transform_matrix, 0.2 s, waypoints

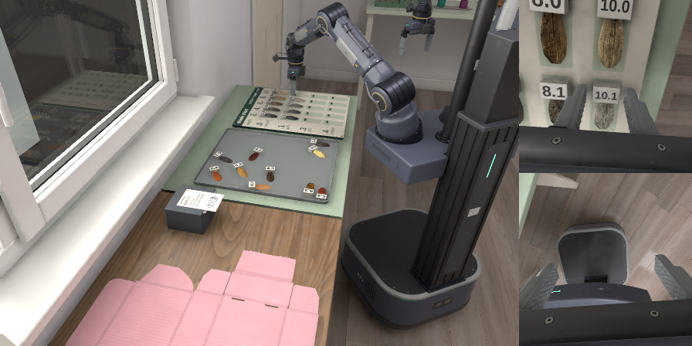R 361 -109 241, 0 0 -100, 0 -100 0, 110. L 602 307 34, 0 0 -100, 82 -57 0, 42. Base. Camera -992 1068 815, 77 -29 -58, -35 -94 0
right matrix: 1.000 0.000 -0.002 0.361 0.000 -1.000 0.000 -0.109 -0.002 0.000 -1.000 0.241; gripper: 0.110
left matrix: 0.568 0.823 0.000 0.602 0.823 -0.568 -0.001 0.307 -0.001 0.001 -1.000 0.034; gripper: 0.042
base: 0.000 0.000 0.000

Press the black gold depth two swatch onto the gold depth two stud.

right matrix: 1.000 0.000 -0.001 0.360 0.000 -1.000 0.000 -0.109 -0.001 0.000 -1.000 0.241
left matrix: 0.568 0.823 0.001 0.592 0.823 -0.568 -0.002 0.311 -0.001 0.002 -1.000 0.054
